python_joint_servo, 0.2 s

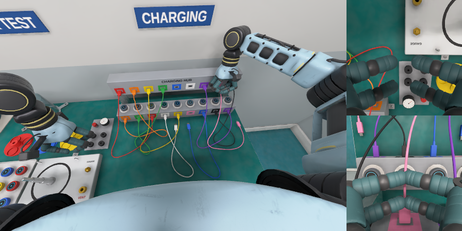R joints 91 49 -91 84 99 -102 -53, 481 -269 926, -25 0 -97, 0 100 0, 0, tips 19 -4 109, 19 5 110, -19 6 109, -19 -5 109. L joints 104 92 -97 140 104 -102 -40, 268 302 945, -20 0 -98, 0 100 0, 14, tips 19 15 109, 19 -15 109, -19 -15 109, -19 15 109. Torso joints 645. Base. Head -6 57. Camera 120 -6 1332, 54 -5 -84, -10 -100 0
right.servo_j([1.597, 0.850, -1.588, 1.474, 1.732, -1.779, -0.931])
right.gripper.move(0.000)
right.move_thumb(0.019, -0.004, 0.109)
right.move_index(0.019, 0.005, 0.110)
right.move_middle(-0.019, 0.006, 0.109)
right.move_ring(-0.019, -0.005, 0.109)
left.servo_j([1.808, 1.602, -1.692, 2.446, 1.811, -1.781, -0.700])
left.gripper.move(0.014)
left.move_thumb(0.019, 0.015, 0.109)
left.move_index(0.019, -0.015, 0.109)
left.move_middle(-0.019, -0.015, 0.109)
left.move_ring(-0.019, 0.015, 0.109)
torso.move(0.645)
base.move(0.000, 0.000, 0.000)
head.move(-0.099, 1.001)

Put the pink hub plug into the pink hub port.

right.servo_j([1.596, 0.841, -1.589, 1.458, 1.731, -1.780, -0.937])
right.move_thumb(0.019, 0.000, 0.102)
right.move_index(0.019, -0.004, 0.099)
right.move_middle(-0.019, -0.003, 0.099)
right.move_ring(-0.019, 0.004, 0.099)
left.servo_j([1.807, 1.599, -1.693, 2.443, 1.810, -1.780, -0.700])
base.move(0.000, 0.000, 0.001)
